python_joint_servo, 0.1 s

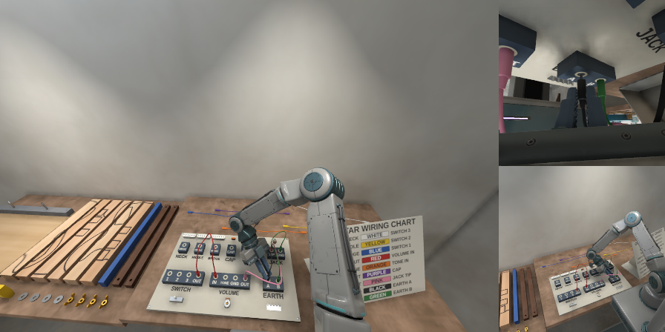R joints 10 58 50 114 -41 85 -155, 345 106 72, -53 -50 -68, 70 -71 -2, 11. Torso joints 586. Base. Camera 13 155 770, 85 5 -53, 6 -100 0
arm.servo_j([0.177, 1.017, 0.871, 1.989, -0.712, 1.477, -2.707])
arm.gripper.move(0.011)
torso.move(0.586)
base.move(0.000, 0.000, 0.000)

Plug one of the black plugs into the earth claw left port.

arm.servo_j([0.177, 1.022, 0.868, 1.990, -0.718, 1.469, -2.706])
arm.gripper.move(0.000)
